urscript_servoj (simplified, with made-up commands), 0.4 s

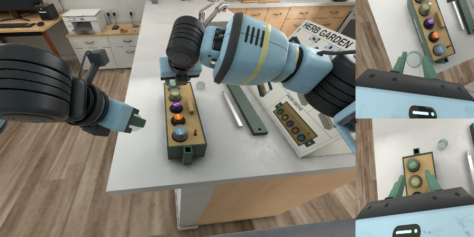R joints 116 20 -84 92 59 -83 69, 623 -48 1052, 58 4 -81, 6 -100 -1, 52. L joints 128 41 -90 133 73 -73 66, 440 78 1070, 49 -31 -82, -51 -86 1, 41. Torso joints 433. Base. Head -6 47. Camera 179 -8 1343, 68 -7 -73, -10 -100 0
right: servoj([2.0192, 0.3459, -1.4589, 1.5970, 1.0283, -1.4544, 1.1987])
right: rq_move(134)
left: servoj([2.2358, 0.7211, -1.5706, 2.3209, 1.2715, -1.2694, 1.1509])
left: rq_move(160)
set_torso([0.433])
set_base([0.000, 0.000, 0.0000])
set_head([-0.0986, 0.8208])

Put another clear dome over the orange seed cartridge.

right: servoj([2.0254, 0.3889, -1.4043, 1.3298, 1.1741, -1.3514, 0.7950])
left: servoj([2.2082, 0.4889, -1.6031, 2.1163, 1.2146, -1.2518, 1.1885])
left: rq_move(182)
